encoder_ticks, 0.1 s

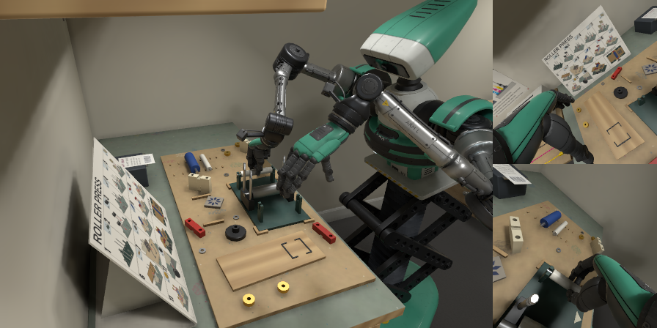R joints 129 16 -120 90 99 -102 154, 527 -113 879, 1 0 -100, 2 -100 0, 14, tips 16 33 123, 24 63 125, 6 63 125, -11 42 56, -22 42 51. L joints 94 56 -49 108 67 -97 42, 558 237 1040, 0 0 -100, -100 0 0, 96, tips 15 12 123, 21 -106 124, 4 -106 125, -12 -107 122, -28 -104 102. Torso joints 160. Base. Camera 898 767 1415, -31 -82 -47, -94 35 1
3516,2225,682,3077,3173,886,3802,14,16,33,123,24,63,125,6,63,125,-11,42,56,-22,42,51,3116,2681,1486,3277,2807,946,2525,96,15,12,123,21,-106,124,4,-106,125,-12,-107,122,-28,-104,102,160,0,0,2048

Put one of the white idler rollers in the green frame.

3511,2225,680,3078,3169,890,3805,0,16,47,119,23,56,123,6,56,122,-11,43,56,-21,41,52,3116,2682,1487,3277,2807,946,2525,96,15,12,123,21,-106,124,4,-106,125,-12,-107,122,-28,-104,102,160,0,0,2048
